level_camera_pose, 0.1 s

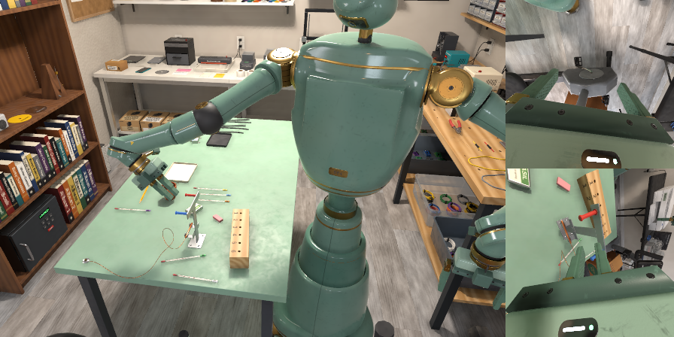R -265 657 902, 67 73 -15, 72 -68 -11, 20. L 526 719 561, 0 100 0, 90 0 -44, 110. Base. Camera 854, 0 53 85, 100 1 0
R434664476567573485572432489020 L632680390500600500590500456110 B500500500

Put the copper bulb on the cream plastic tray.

R434669475567573485572432489020 L631685390500600500590500456110
